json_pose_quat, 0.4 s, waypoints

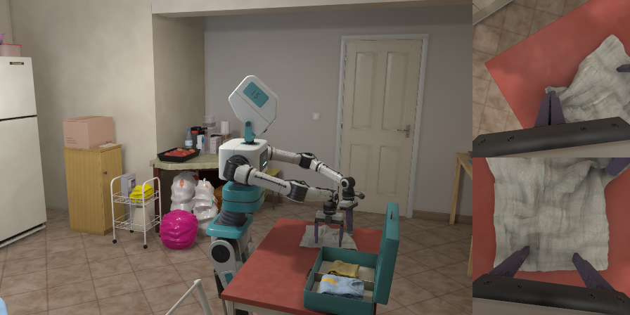R 491 -2 13, 0 0 -100, 100 -9 0, 110. L 599 185 34, 10 -4 -99, -44 -90 0, 2. Base. Camera 553 -2091 895, -25 95 -21, 97 26 0
{"right": {"position": [0.491, -0.002, 0.013], "rotation": [0.000, 0.739, 0.674, 0.000], "gripper": 0.110}, "left": {"position": [0.599, 0.185, 0.034], "rotation": [0.011, 0.972, -0.228, 0.052], "gripper": 0.002}, "base": [0.000, 0.000, 0.000]}

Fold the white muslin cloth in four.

{"right": {"position": [0.490, -0.011, 0.009]}, "left": {"position": [0.599, 0.179, 0.033], "rotation": [0.010, 0.975, -0.215, 0.052], "gripper": 0.000}}
